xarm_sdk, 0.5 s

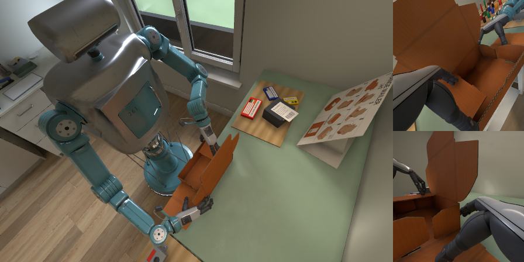R 470 -187 789, -15 75 -64, 87 41 28, 96, tips 18 -13 123, 21 97 126, 4 107 126. L 417 42 854, -6 -9 -99, -91 42 1, 96, tips 15 10 123, 21 -106 124, 5 -107 125. Base. Camera 655 -280 1638, -36 41 -84, 87 47 -15
right.set_servo_cartesian([469.6, -186.5, 789.3, 156.0, -45.6, 132.8])
right.set_gripper_position(850)
right.move_thumb(18.5, -13.0, 122.9)
right.move_index(20.6, 97.1, 126.3)
right.move_middle(3.9, 107.0, 125.7)
left.set_servo_cartesian([416.5, 41.6, 854.0, 179.1, -6.2, -114.8])
left.set_gripper_position(850)
left.move_thumb(14.9, 9.7, 122.8)
left.move_index(20.8, -105.7, 124.2)
left.move_middle(4.7, -107.1, 125.0)
base.move(0.0, 0.0, 0.0)

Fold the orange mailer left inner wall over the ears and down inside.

right.set_servo_cartesian([469.2, -186.4, 779.9, 153.4, -44.2, 135.0])
right.set_gripper_position(755)
right.move_thumb(-8.6, -3.0, 120.9)
right.move_index(20.9, 94.6, 126.9)
right.move_middle(3.6, 106.8, 125.3)
left.set_servo_cartesian([417.6, 41.2, 852.3, 178.8, -6.3, -114.8])
left.move_thumb(15.2, 11.3, 122.9)
left.move_index(21.0, -105.5, 124.3)
left.move_middle(3.6, -103.4, 125.7)
